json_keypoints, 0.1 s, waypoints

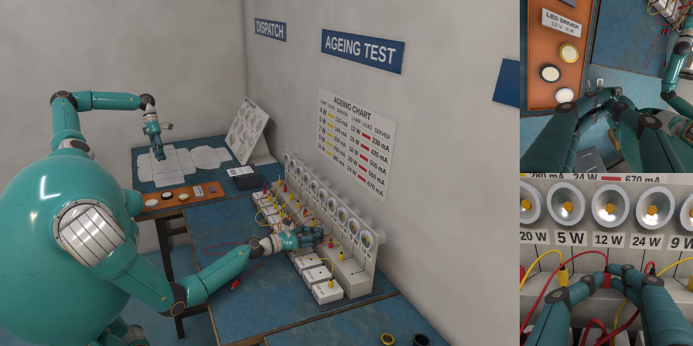R 700 -208 83, 98 -19 0, -19 -98 10, 5, tips 0 -11 145, 12 10 146, -12 12 147. L 360 395 230, -2 -51 -86, -3 -86 51, 0, tips 0 5 144, 12 -3 146, -12 -3 146. Base. Camera 36 -984 824, 44 78 -45, 86 -51 -3
{"right": {"points": [582.1, -185.3, 82.7, 702.3, -195.9, 81.7, 697.5, -220.8, 84.1], "thumb": [0.0, -11.4, 144.7], "index": [11.5, 10.0, 146.5], "middle": [-11.5, 12.3, 146.8]}, "left": {"points": [362.4, 456.5, 333.6, 359.6, 386.6, 235.6, 360.2, 403.8, 225.3], "thumb": [0.0, 5.4, 144.4], "index": [11.5, -2.8, 145.9], "middle": [-11.5, -2.6, 146.2]}, "base": [0.0, 0.0, 0.000]}

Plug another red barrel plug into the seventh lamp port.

{"right": {"points": [581.9, -185.2, 82.0, 703.7, -187.7, 80.0, 695.6, -228.8, 84.0], "thumb": [0.0, -21.0, 145.7], "index": [11.5, 20.0, 146.8], "middle": [-11.5, 20.2, 146.8]}, "left": {"points": [361.9, 455.7, 333.4, 359.8, 385.7, 235.4, 360.5, 403.4, 225.0], "thumb": [0.0, 4.1, 144.4], "index": [11.5, -2.3, 145.5], "middle": [-11.5, -2.2, 145.6]}, "base": [-0.1, -0.3, 0.000]}
